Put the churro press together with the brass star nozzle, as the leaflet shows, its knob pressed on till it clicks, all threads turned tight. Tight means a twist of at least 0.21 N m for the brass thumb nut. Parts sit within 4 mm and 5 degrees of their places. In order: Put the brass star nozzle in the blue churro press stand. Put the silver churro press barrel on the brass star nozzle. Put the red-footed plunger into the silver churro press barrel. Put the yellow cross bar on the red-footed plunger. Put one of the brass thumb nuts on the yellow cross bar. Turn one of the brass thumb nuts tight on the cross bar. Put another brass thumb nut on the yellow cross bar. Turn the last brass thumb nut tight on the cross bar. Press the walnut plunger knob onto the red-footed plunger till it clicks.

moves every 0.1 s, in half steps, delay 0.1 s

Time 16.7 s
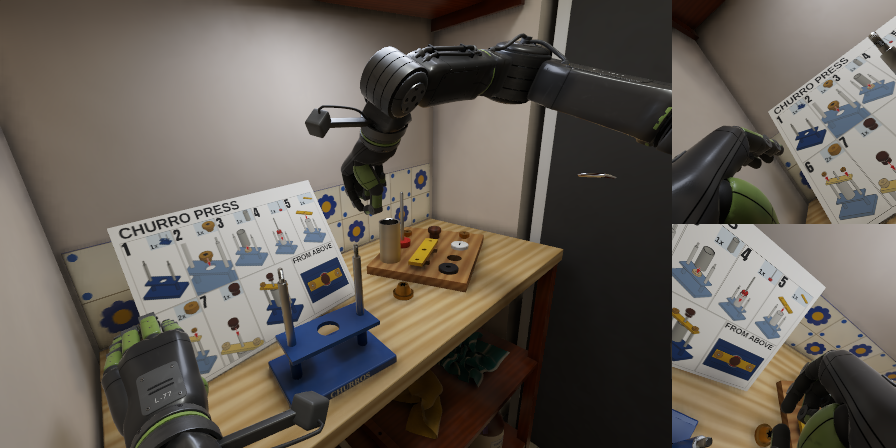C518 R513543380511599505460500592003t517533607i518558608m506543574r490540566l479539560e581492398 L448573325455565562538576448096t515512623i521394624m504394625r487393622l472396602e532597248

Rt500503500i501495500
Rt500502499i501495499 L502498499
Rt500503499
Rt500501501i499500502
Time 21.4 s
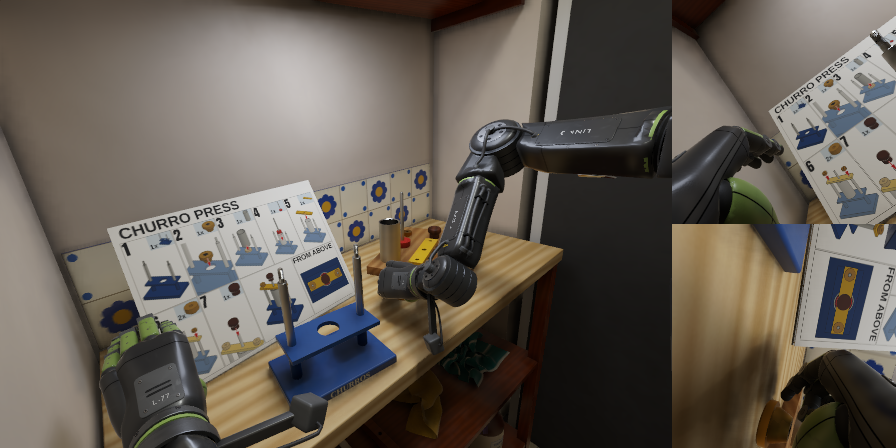C518 R534600406532557575408500539033t515514625i515580625m506544574r490540566l479539559e582525405 L447573325455565562538576448096t515512623i521394624m504394625r487393622l472396602e532597248

R508510514t500495500
Ri500508500r500500501
Rt500496500i499502500
hold
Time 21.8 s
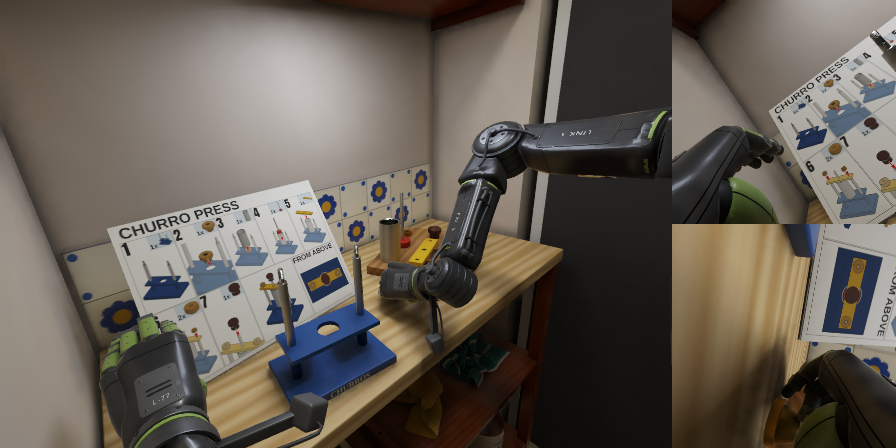C518 R534602409531557576408500538038t514511625i515584625m506544574r490540566l479539560e584526407 L448573325455565562538576448096t515512623i521394624m504394625r487393622l472396602e532597248

Rt501498500i500499500
Rt501505500i500495500
Rt501505500
Ri500495500
Rt501504500i500495500
Ri500495500
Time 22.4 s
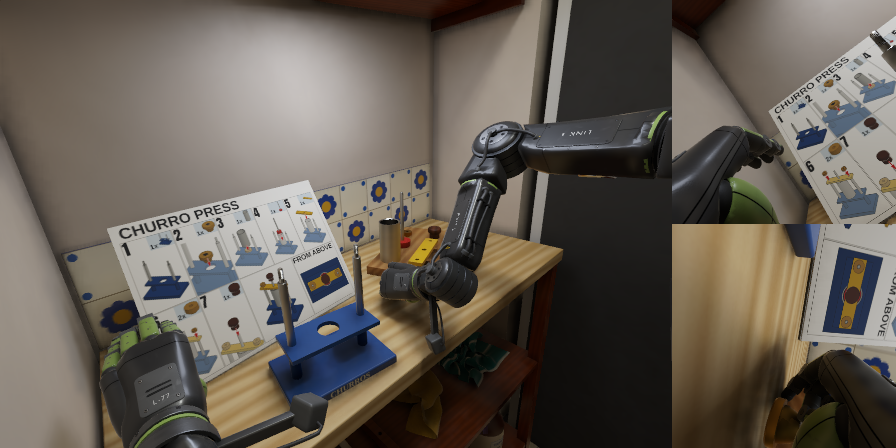C518 R534602409531557576408500538033t514514624i515579625m506544574r490540566l479539560e584526407 L448573325455565562538576448096t515512623i521394624m504394625r487393622l472396602e532597248

Rt501504500i500498500
Rt501504500i500501500
Rt501501500
R503500501t501506499i501492499m500500499r500500499l500500499
Rt502513498i502484497m500500497r500500497l500500497
Rt502519496i502480495l501500497
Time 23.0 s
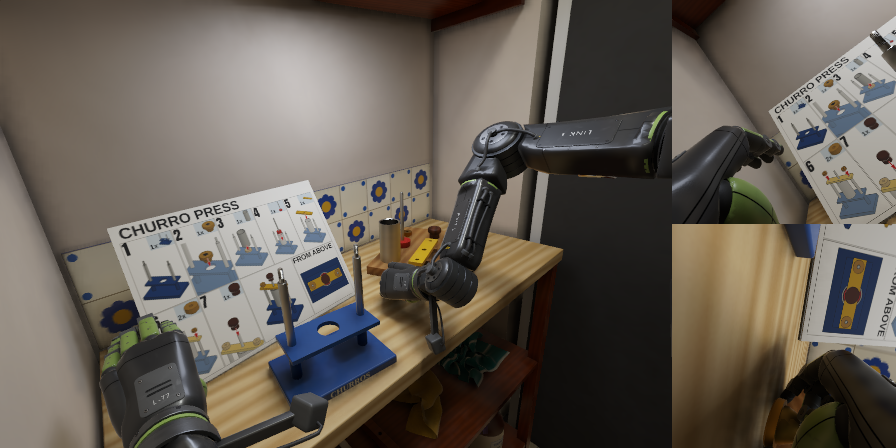C518 R534602409531557576408500538028t514517624i515576625m506544574r490540566l479539560e584526407 L448573325455565562538576448096t515512623i521394624m504394625r487393622l472396602e532597248

Ri502481496m500500497r500500497
Rt502519496m500500497r500500497l501501498
Rm500500497l501500498
Rm500500497r500500497l500500498
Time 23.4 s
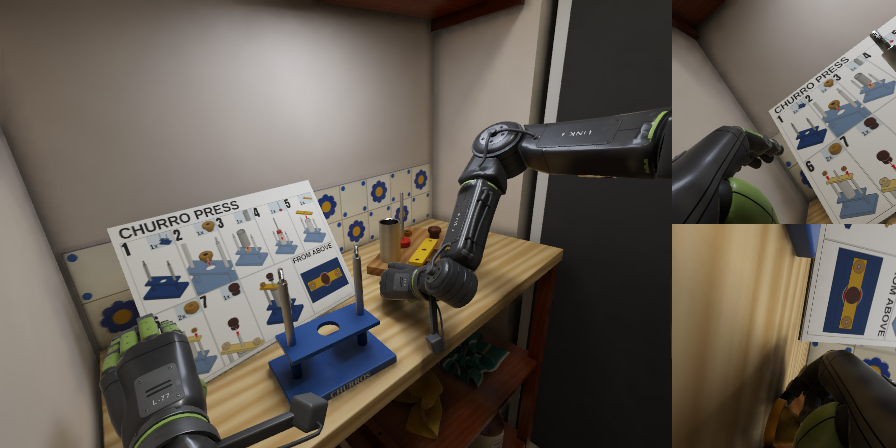C518 R534602409531557576408500538026t514518624i515574625m506544570r490540562l479540556e584526407 L448573325455565562538576448096t515512623i521394624m504394625r487393622l472396602e532597248

Rm500500497l500500498
Rm500500497r500501497l500500498
hold
Rm500501497r500501498l500501498
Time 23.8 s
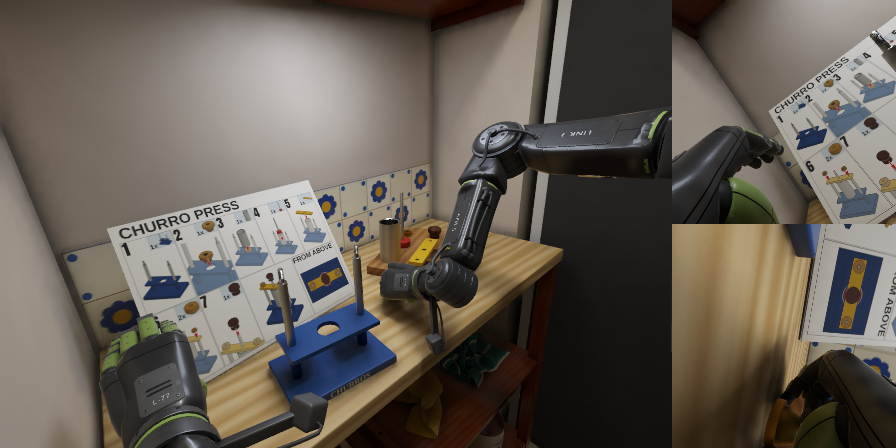C518 R534602409531557576408500538026t514518624i515574625m506544565r490541559l479540553e584526407 L448573325455565562538576448096t515512623i521394624m504394625r487393622l472396602e532597248

R502496499
R502482499498500501500
R503468496495500503500r499501499l500501499
R503468496484502509500
R503474496475502512500e538474522
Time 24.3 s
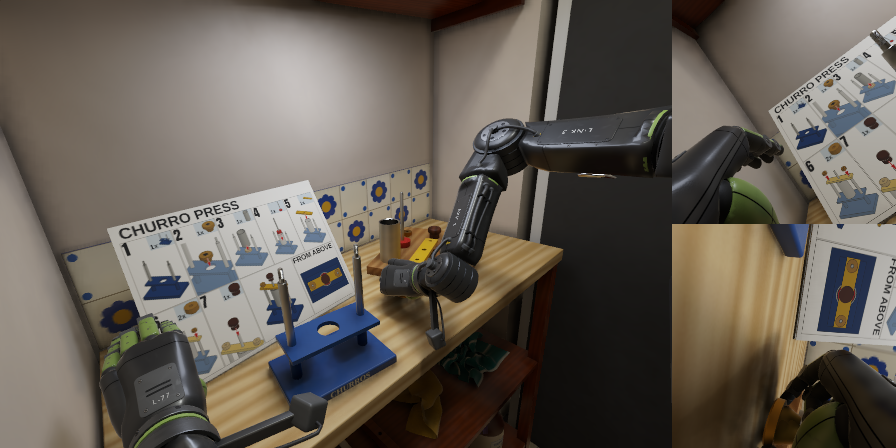C518 R534599408531559575408500538026t515518624i515574625m506545563r490541557l478541552e585524408 L447573325455565562538576448096t515512623i521394624m504394625r487393622l472396602e532597248

R504478495469502515500r500501499e548474524
R504476495469502518500e552482524
R505480493466502517500e559490524
R503478494466502517500e557486521
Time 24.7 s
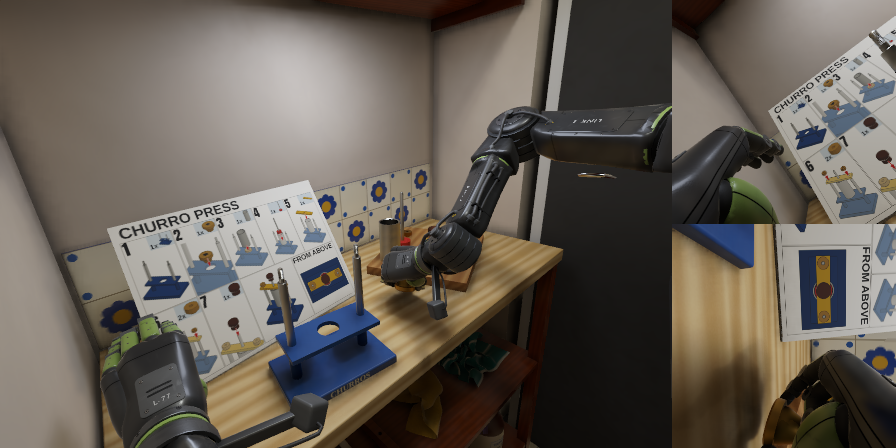C518 R535595407525576560408498540026t515518624i515574625m506545563r490542556l478542551e595519413 L448574325456565562538576448096t515512623i521394624m504394625r487393622l472396602e532598248

R505484493466502517500
R503484494467502519500
R504490495466502517500
R504492495466502517500
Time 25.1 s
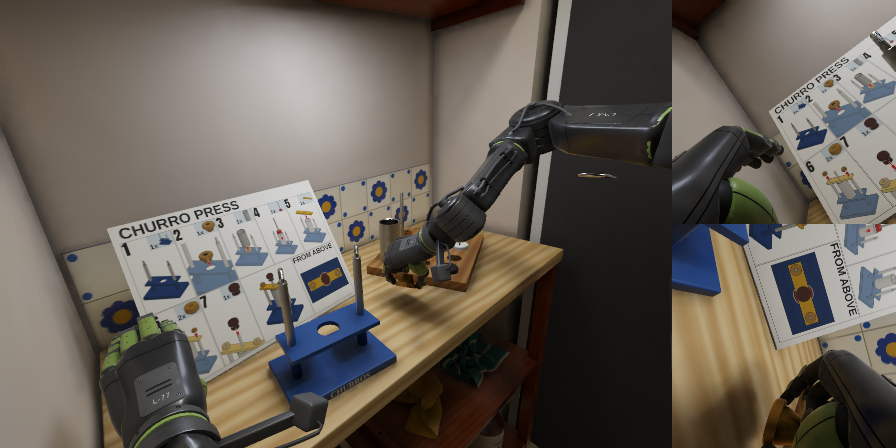C518 R535593405514591539409497542026t515518624i515574625m506545563r490543556l478542551e608518417 L448573325455565562538576448096t515512623i521394624m504394625r487393622l472396602e532597248

R504492495466502517500
R503494494466504517500
R503494494467504519500
R504496495467502519500e550508504
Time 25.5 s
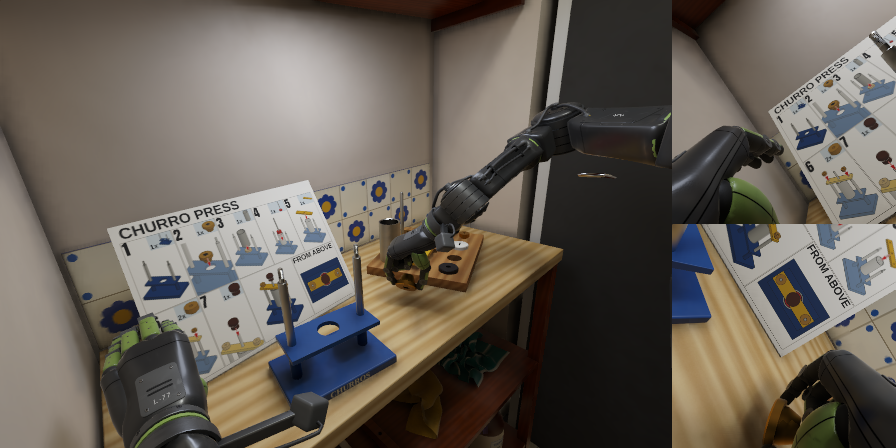C518 R535592403503599514411496544026t515518624i515574625m506545563r490543556l478542551e620520419 L448573325455565562538576448096t515512623i521394624m504394625r487393622l472396602e532597248

R506496494466502517500
R504496495466502517500
R504498495466502517500
R504498495469502518500
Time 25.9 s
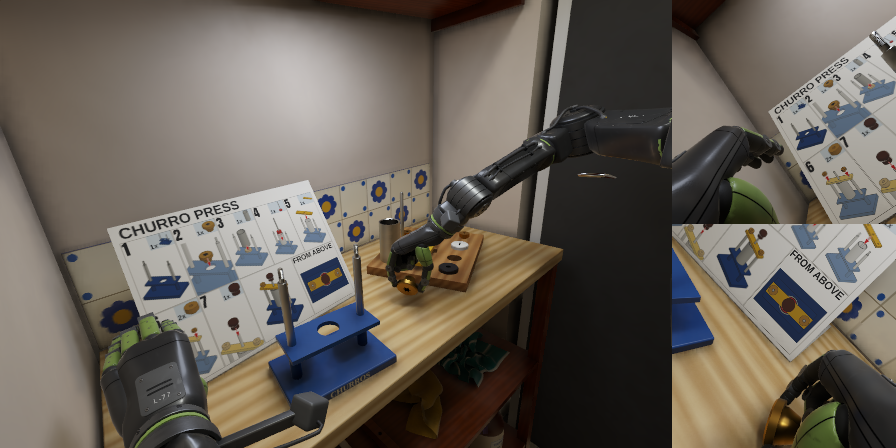C518 R535592401490599489412496547026t515518624i515574625m506545563r490543556l478542551e631522419 L448573325455565562538576448096t515512623i521394624m504394625r487393622l472396602e532597248

R504500495469502518500
R503502494466502517500
R504506491466502517500
R505506493468502516500
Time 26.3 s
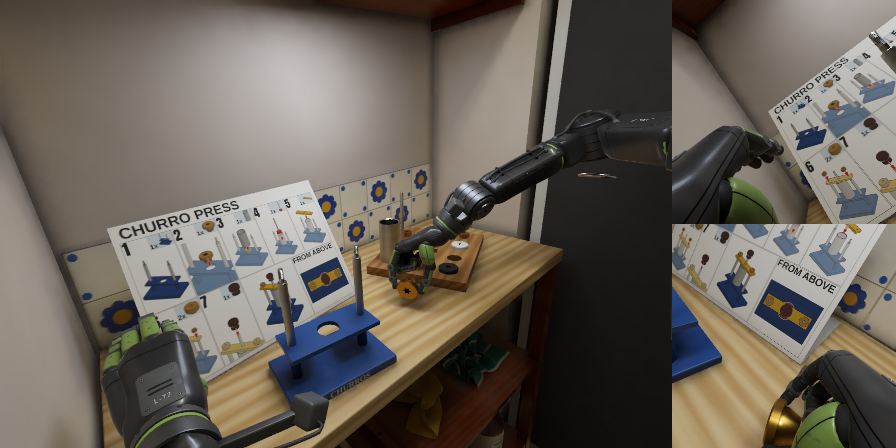C518 R535592399477591465413497549026t515518624i515574625m506545563r490543556l478542551e638525418 L448573325455565562538576448096t515512623i521394624m504394625r487393622l472396602e532597248

R503506494471502514500
R503502496476502514500
R502504495479502512500e500502500
R502506495481502511500
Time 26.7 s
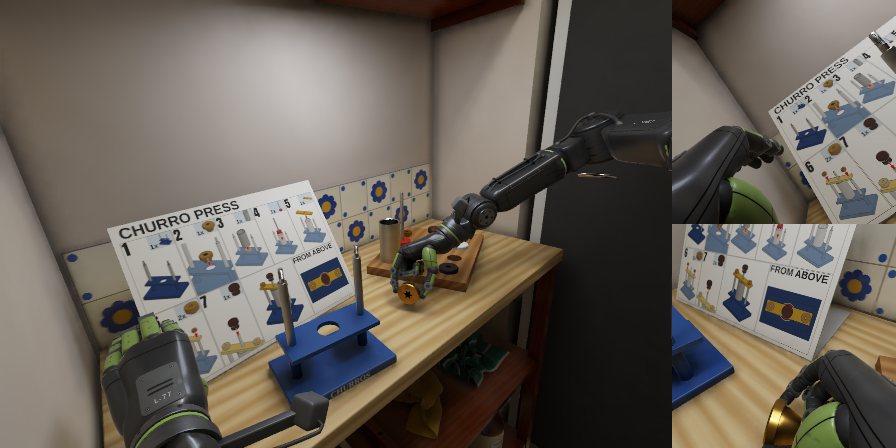C518 R535593397467578447414498551026t514518624i515574625m506545563r490543556l478542551e640525418 L448573325455565562538576448096t515512623i521394624m504394625r487393622l472396602e532597248

R502506495478502510500e520552491
R502504495478502510500
R503504496481502511500
R503504496484500509500
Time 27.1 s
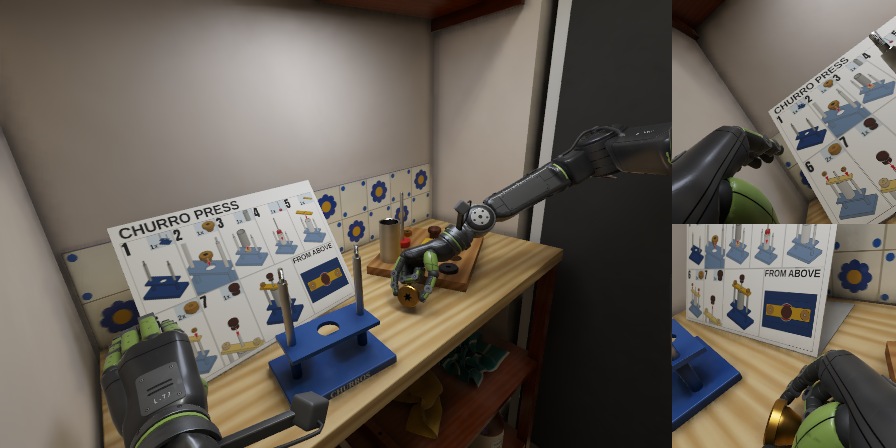C518 R535595396461566436415500552026t514519624i515574625m506545563r490543556l478542551e644534416 L448573325455565562538576448096t515512623i521394624m504394625r487393622l472396602e532597248

R503500496490500506500
hold
hold
Rt501518497i503481496
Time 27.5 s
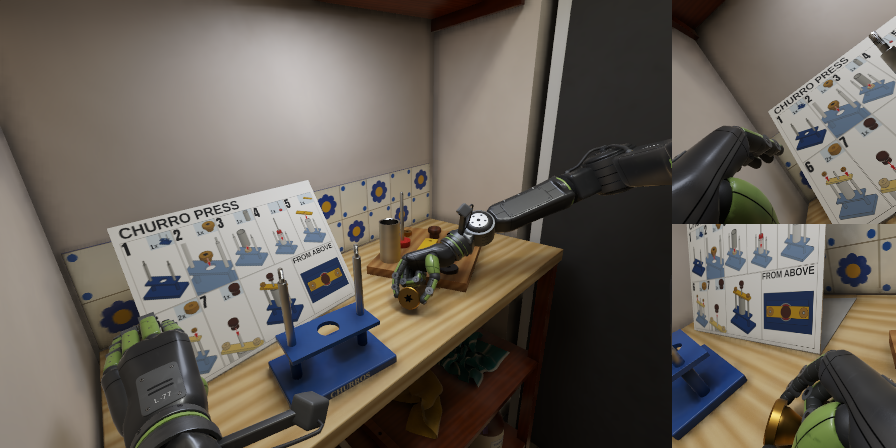C518 R535595396458559431415500552026t514519624i515574625m506545563r490543556l478542551e647542414 L448573325455565562538576448096t515512623i521394624m504394625r487393622l472396602e532597248

hold
hold
R501498497
R500496496
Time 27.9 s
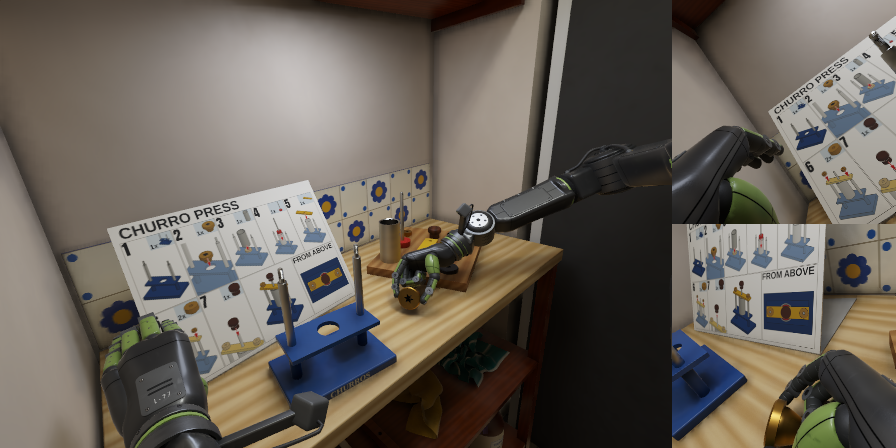C518 R535595396458559431415500552026t513518624i516573625m506545563r490543556l478542551e647542414 L448573325455565562538576448096t515512623i521394624m504394625r487393622l472396602e532597248

hold
Rt503520496
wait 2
R502506499
R502514499
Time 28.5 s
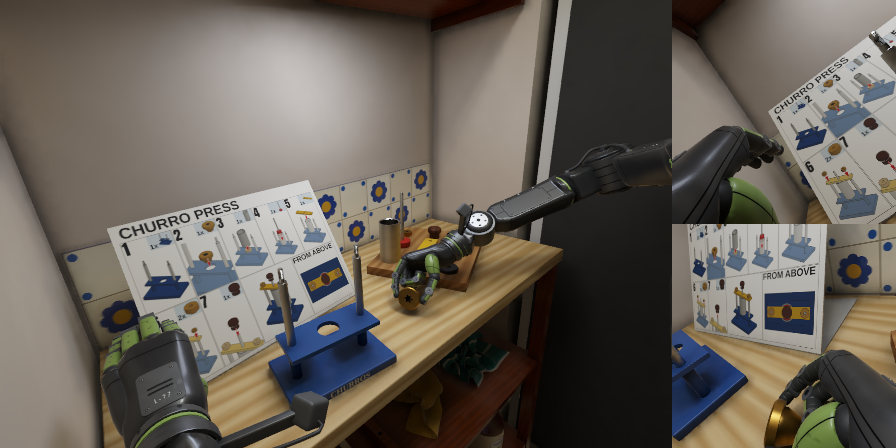C518 R535595395458559431415500552026t513518624i516573625m506545563r490543556l478542551e647542414 L448573325455565562538576448096t515512623i521394624m504394625r487393622l472396602e532597248

R501514497
R501508497
Rt504520496
R502500499
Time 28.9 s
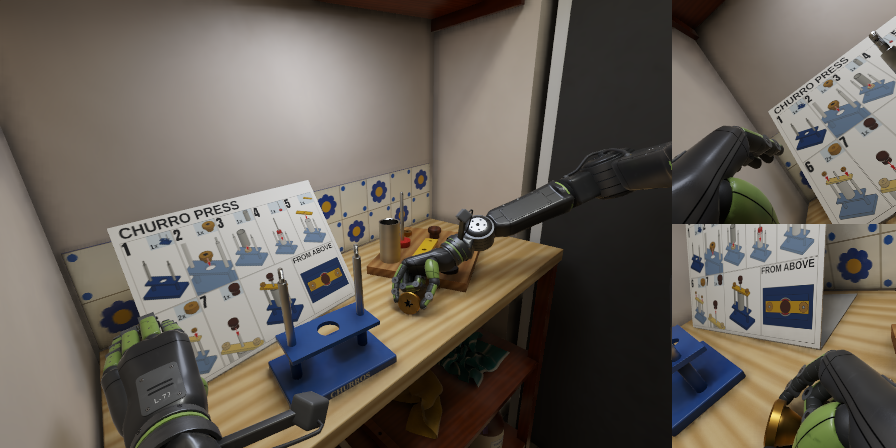C518 R535598395458559431415500552026t513518624i516573625m506545563r490543556l478542551e646544413 L448573325455565562538576448096t515512623i521394624m504394625r487393622l472396602e532597248

hold
hold
Rt502515497i501486497
Rt500505499i500495499
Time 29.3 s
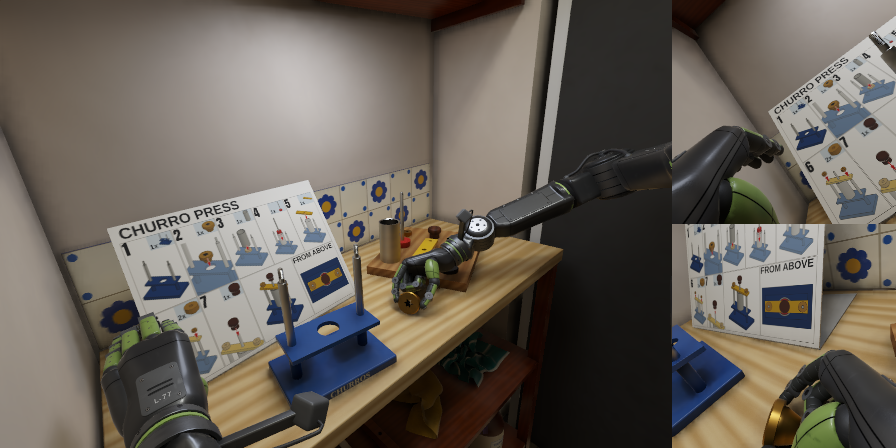C518 R535598395458559431415500552026t515518624i516573625m506545563r490543556l478542551e646544413 L448573325455565562538576448096t515512623i521394624m504394625r487393622l472396602e532597248

Rt500499500i500501500
Rt500497500i501503500
Rt500495500i501505500
Rt500488500i500513500m500499505r500500503l500500503
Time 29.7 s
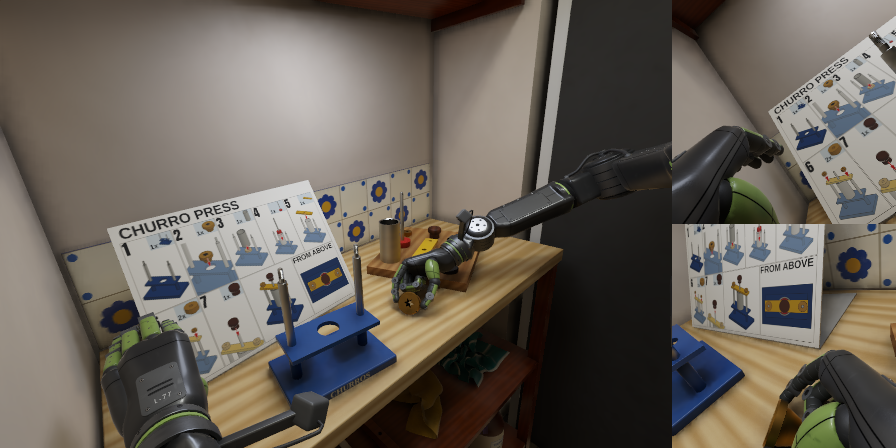C518 R535598395458559431415500552030t515516624i516576625m506545563r490543556l478542551e646544413 L448573325455565562538576448096t515512623i521394624m504394625r487393622l472396602e532597248

Rt500491500i499511500m500498507r500499504l500499503
Rt500495500i499506500m500499507r500498507l501498506
Rm500500506r500499504l500499503
Rr500501503l500500503
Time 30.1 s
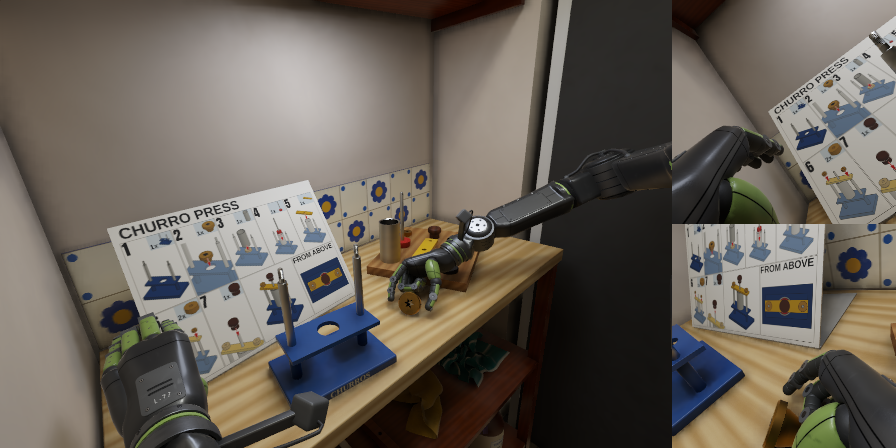C518 R535598395458559431415500552044t514506624i515587625m506543570r490541560l478540555e646544413 L448573325455565562538576448096t515512623i521394624m504394625r487393622l472396602e532597248

Rm500500503r500500502l500500502
Rr500500502
hold
Rr500499501l501500501
Rr500499501
Rr500499501
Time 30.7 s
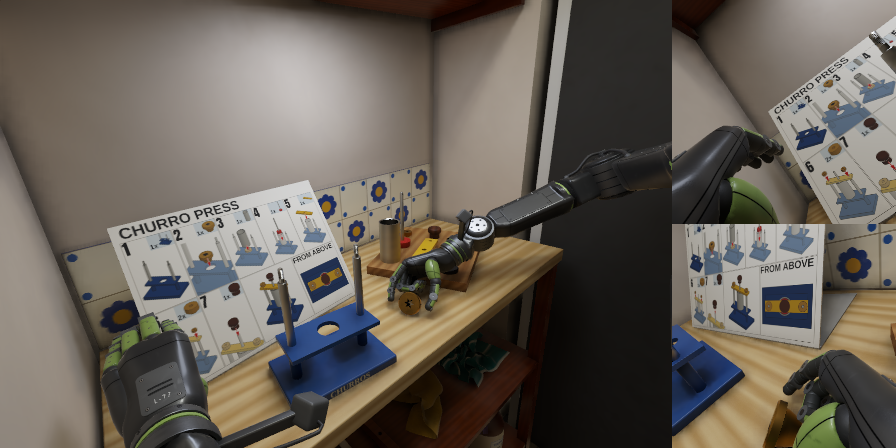C518 R535598395458559431415500552045t515506624i515587625m506543574r490541565l479540559e646544413 L448573325455565562538576448096t515512623i521394624m504394625r487393622l472396602e532597248

R502490499509498495500l500499501
R503482498517496490500
R503476496523496487500
R504478495526496485500e460398522
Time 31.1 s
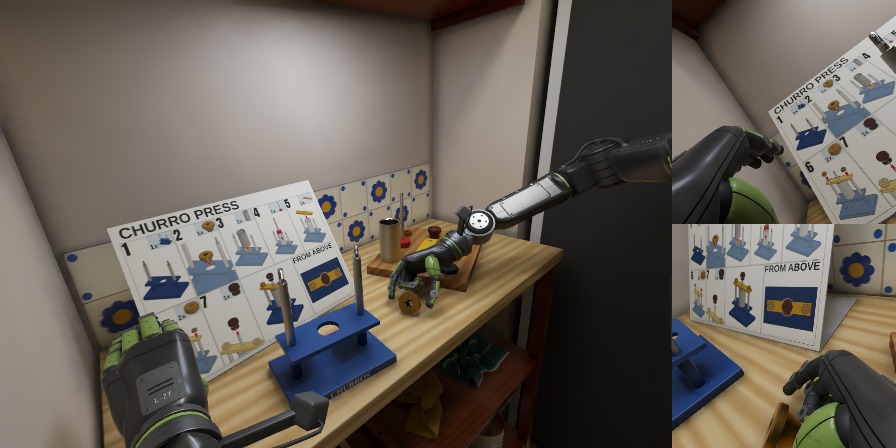C518 R535596396462566436414500551045t515506624i515587625m506543574r490540566l478539560e645538415 L448573325455565562538576448096t515512623i521394624m504394625r487393622l472396602e532597248

R504482495524496486500e461410517
R504488495518498488500e472438507 Le502498499
R502492495516498488500e483476503
R500492496517500490500
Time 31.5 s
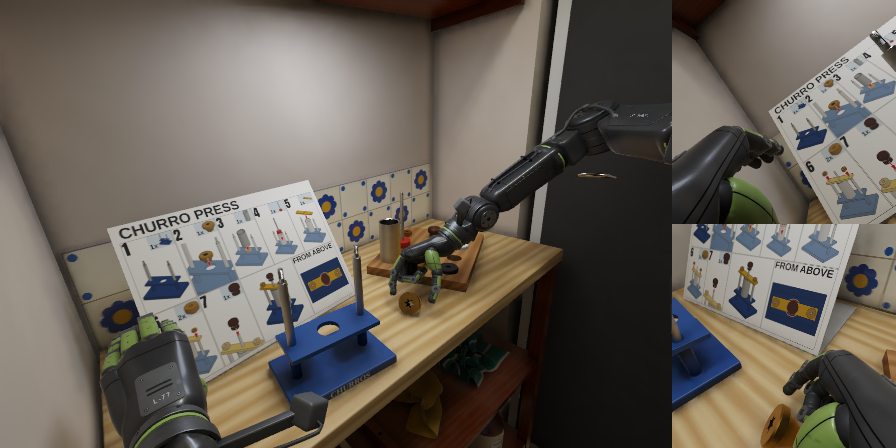C518 R536594395470579447413500549045t515506624i515587625m506543574r490540566l478539560e638521418 L448573325455565562538576448096t515512623i521394624m504394625r487393622l472396602e532597248

R500492496521500488500
R499492494526500485500
R495490491531500482500
R495492491533500481500
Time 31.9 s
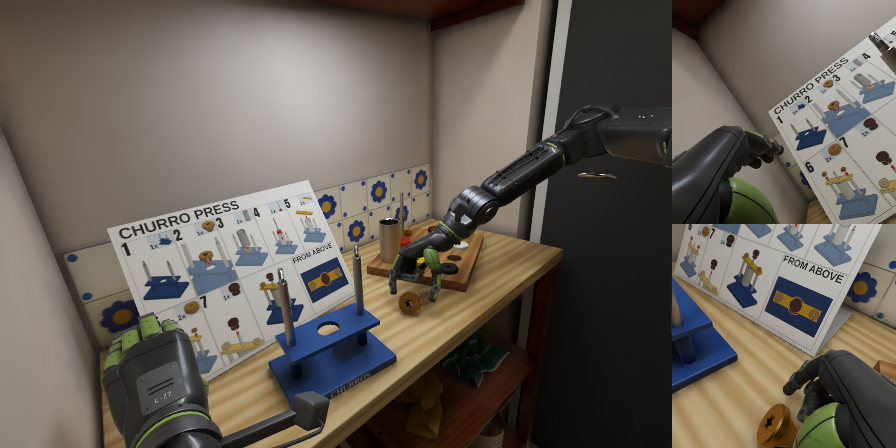C518 R536593395478590462413500549045t515506624i515587625m506543574r490540566l478539560e637522418 L448573325455565562538576448096t515512623i521394624m504394625r487393622l472396602e532597248

R494494490533500481500
R496496489531500482500
R496494489532500484500
R497496490534500483500e440478499
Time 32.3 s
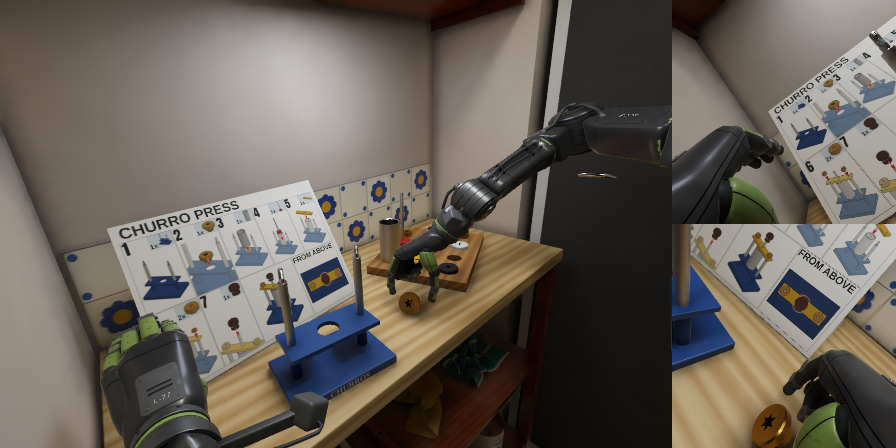C518 R535593394491598484413500550045t515506624i515587625m506543574r490540566l478539560e629520419 L448573325455565562538576448096t515512623i521394624m504394625r487393622l472396602e532597248

R496498489533500481500e428478494
R494500490533500481500
R496502489532500480500
R497500490531500482500
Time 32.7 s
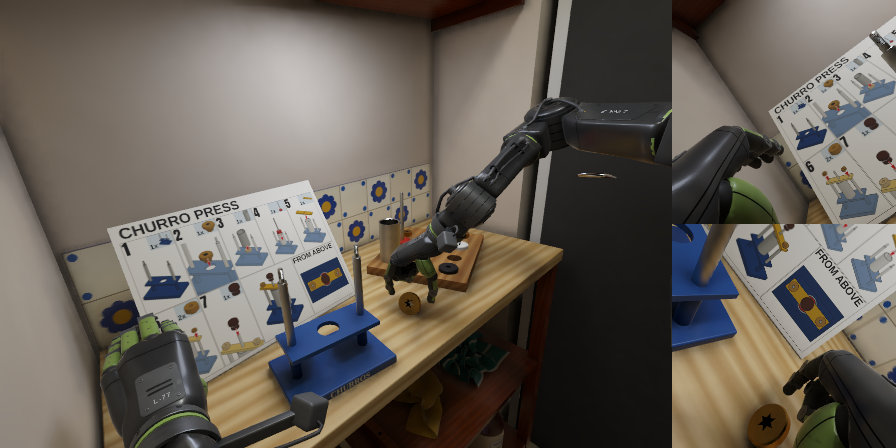C518 R534593393504600509413499549045t515506624i515587625m506543574r490540566l478539560e615517418 L448573325455565562538576448096t515512623i521394624m504394625r487393622l472396602e532597248

R497500490531500482500
R497502490533500481500
R495504491533500481500e421494469
R495506491531500482500e423494465
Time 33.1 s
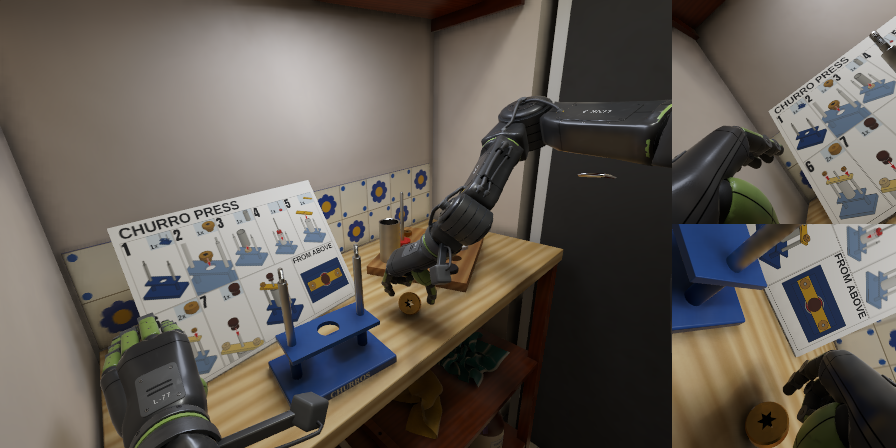C518 R534593392518593532413500549045t515506624i515587625m506543574r490540566l478539560e599515414 L448573325455565562538576448096t515512623i521394624m504394625r487393622l472396602e532597248

R497506490531500482500e426496461
R498506492533500481500
R499508494533500481500
R499508494531500482500
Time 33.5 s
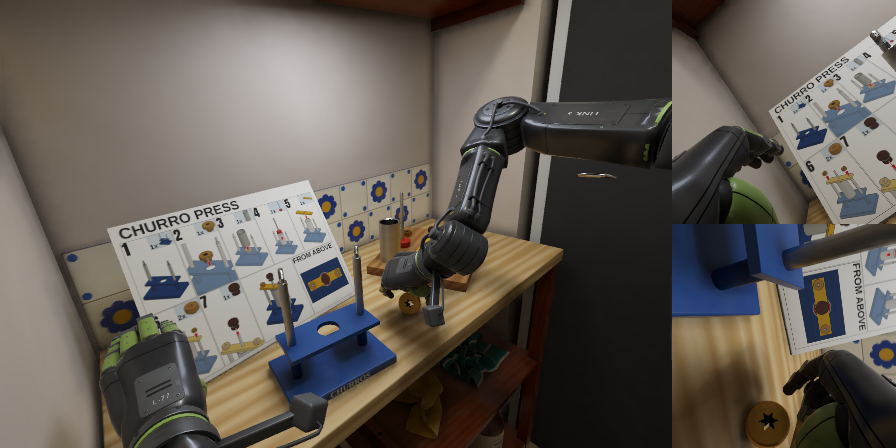C518 R533594391530579553413500550045t515506624i515587625m506543574r490540566l478539560e583515406 L447573325455565562538576448096t515512623i521394624m504394625r487393622l472396602e532597248

R499508494531500482500
R499508494533500481500
R499508494531500482500
R500510496530500483500
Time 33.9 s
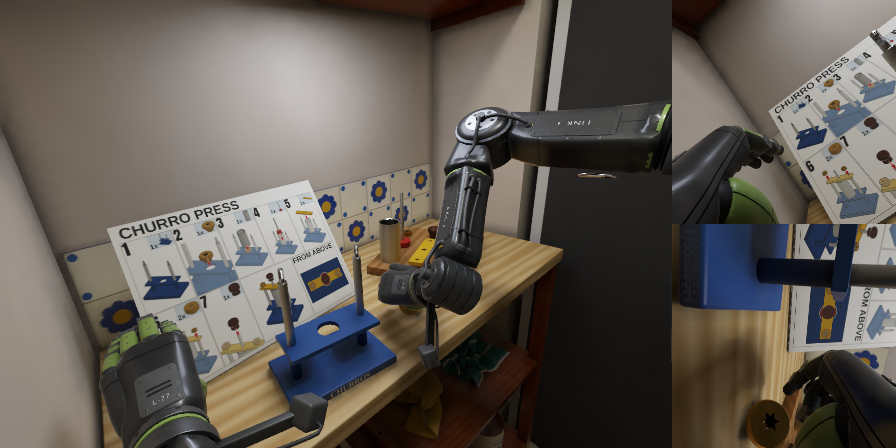C518 R533595390540560570413500550045t515506624i515587625m506543574r490540566l478539560e571519396 L447573325455565562538576448096t515512623i521394624m504394625r487393622l472396602e532597248

R501508497527498487500e473532469
R501504497521498488500e483532478
R502502499512500493500
hold
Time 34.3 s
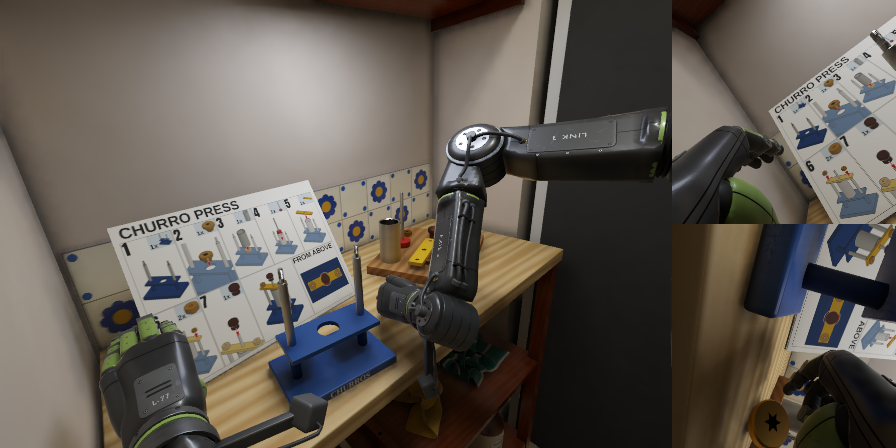C518 R533596390545543579413500549045t515506624i515587625m506543574r490540566l478539560e564525389 L447573325455565562538576448096t515512623i521394624m504394625r487393622l472396602e532597248

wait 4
R503498501
hold
hold
R507504508498502501500t500502500i500498500e507508508
R510510513498504501500t500505500i500495500e512516514
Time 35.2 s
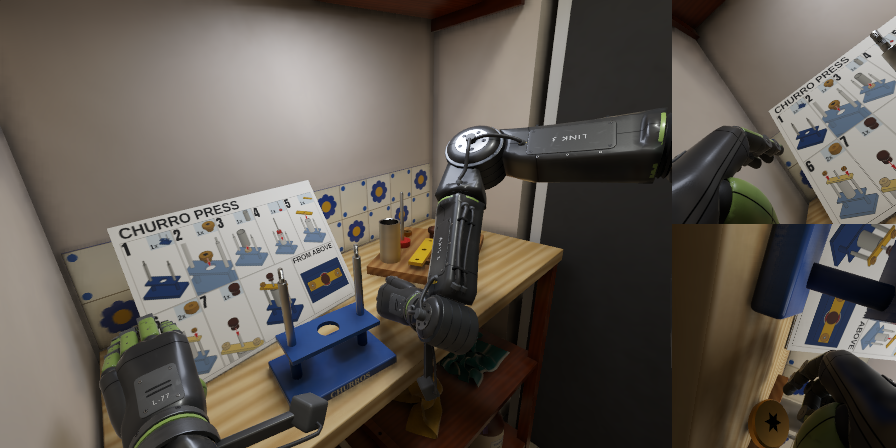C518 R533596390545542579413500549045t515506624i515587625m506543574r490540566l478539560e564526388 L447573325455565562538576448096t515512623i521394624m504394625r487393622l472396602e532597248

R510510513i500495500e516522516
R507504508498502501500t500504500i500495500e515520515
R505502504t500504500i500495500e505508504
Rt500504500i500495500e500500500
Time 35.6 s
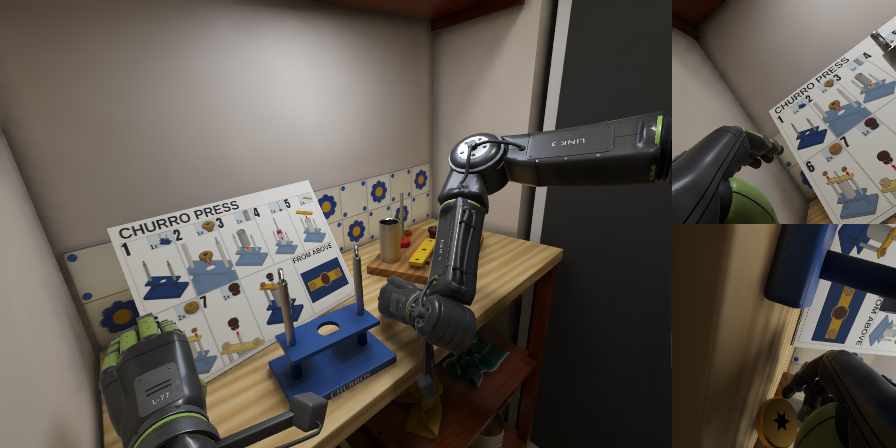C518 R534598392546543577414500551037t515510624i515582625m506543574r490540566l478539560e567530392 L447573325455565562538576448096t515512623i521394624m504394625r487393622l472396602e532597248

Ri500495500
Rt501504500i500495500
Rt501504500i500495500
Rt500504500i500501500
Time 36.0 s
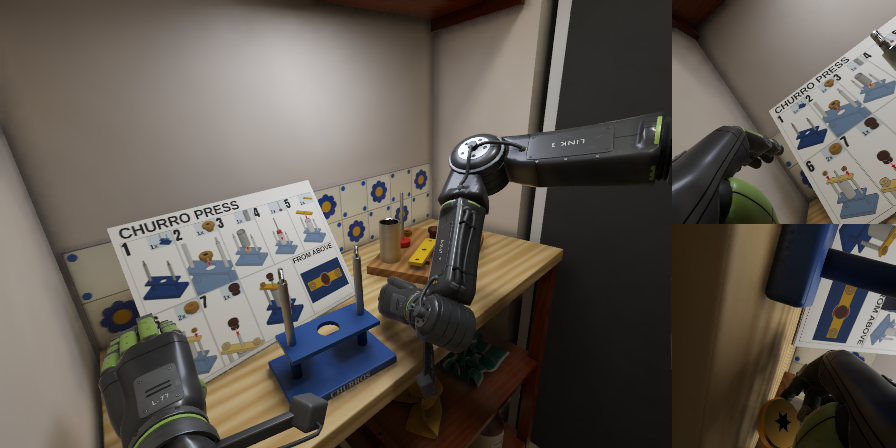C518 R534599392546543577414500551030t515515624i515576625m506543574r490540566l478539560e567530392 L447573325455565562538576448096t515512623i521394624m504394625r487393622l472396602e532597248

Ri500496500
Rt500511499i501487498m500500498r500501498l501501498
Rt502519496i503478495m500500497r500500497
Rt502522495i503477494m500500497r500500497l501500497
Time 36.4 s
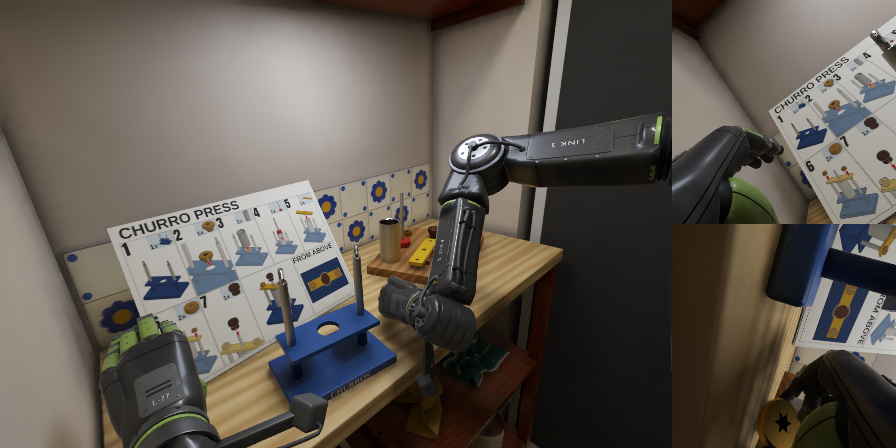C518 R534599392546543577414500551027t515517625i515574626m506543574r490540565l479539559e567530392 L447573325455565562538576448096t515512623i521394624m504394625r487393622l472396602e532597248

Rt502524494i503476493m500500497r500500497l501500497
Rm500500497r500500497
Rm500500497r500500497l500500498
Rm500500497r500500497l500500498
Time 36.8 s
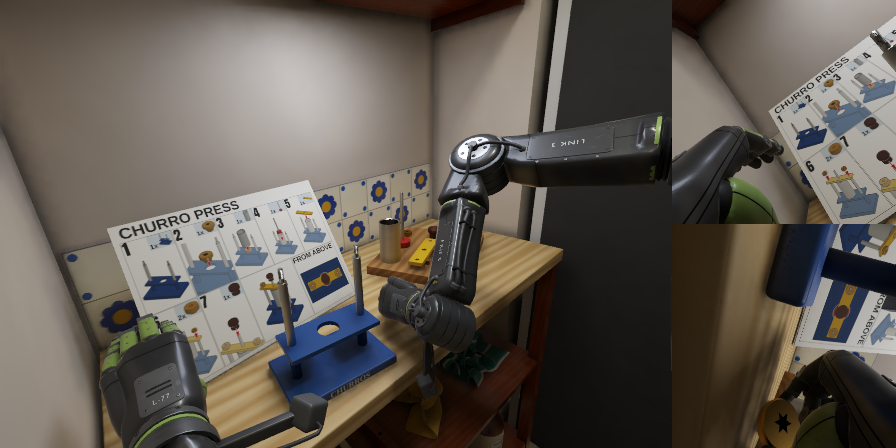C518 R534599392546543577414500551025t515518624i515573625m506543569r490540561l479540556e567530392 L447573325455565562538576448096t515512623i521394624m504394625r487393622l472396602e532597248

hold
Rm500500497r500501497l500501498
R503494501
R503488501
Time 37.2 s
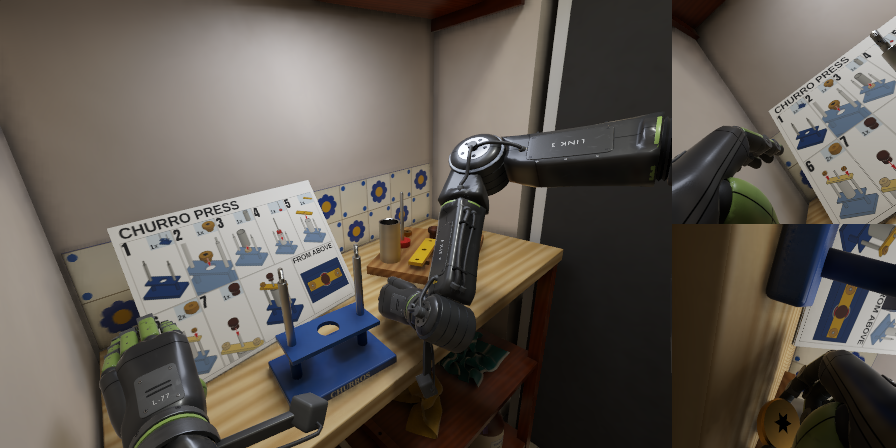C518 R534599392546543577414500551025t515518624i515573625m506543565r490541558l479540553e567530392 L447573325455565562538576448096t515512623i521394624m504394625r487393622l472396602e532597248

R502482499m500501498r499501499l500501499
R502474499
R503452501
R503430501m500501499r500502499l500501499e502446508
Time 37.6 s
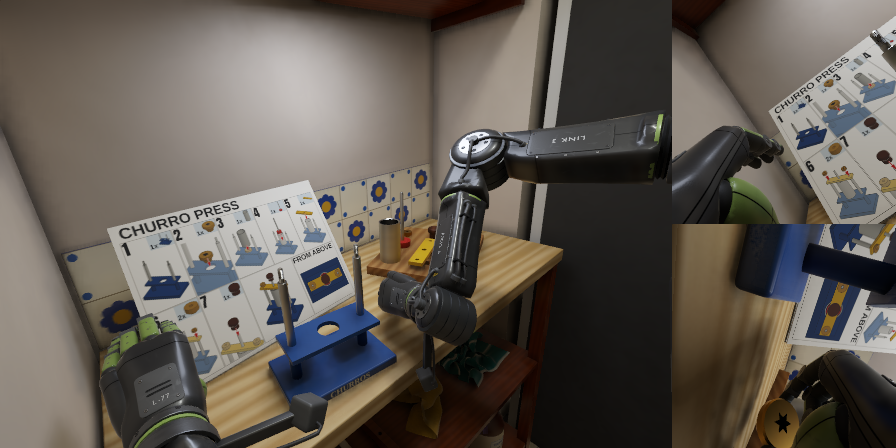C518 R534594392546543577414500551026t515518624i515573625m506544563r490541557l478541552e567528392 L447573325455565562538576448096t515512623i521394624m504394625r487393622l472396602e532597248

R504410500e504424503
R502396499e505410497
R502392499e511408496
R502388499e517412493
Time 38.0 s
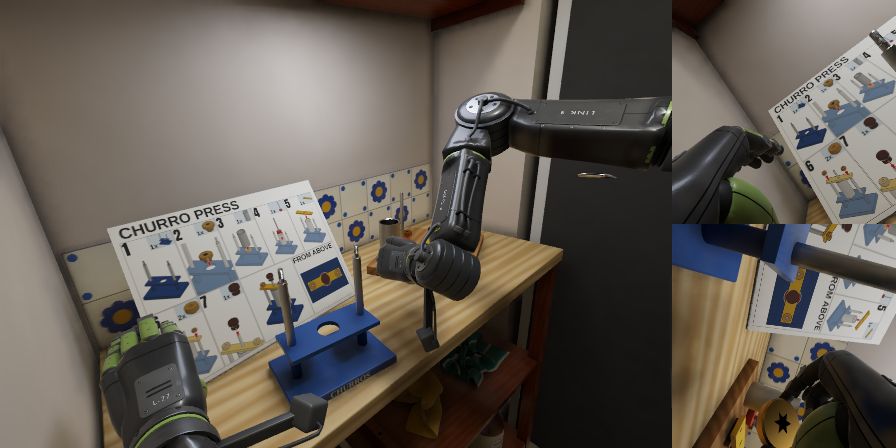C518 R534575392546544577414500551026t515518624i515573625m506545562r490543556l478542551e569512394 L447573325455565562538576448096t515512623i521394624m504394625r487393622l472396602e532598248

R497392495502502499500e518406483
R489394492500502500500e516396463
R480408484493506508500e515402457
R475426480484510516500e516424463
